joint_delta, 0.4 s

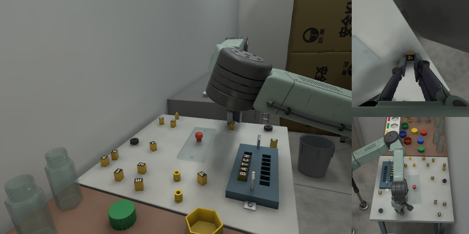R joints -45 108 80 111 70 93 -50, 654 -108 33, 0 0 -100, -32 -95 0, 18. Torso joints 475. Base. Camera 319 585 332, 62 -70 -36, -76 -65 -5

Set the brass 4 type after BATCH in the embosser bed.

R484531464487458523465496 B500500500
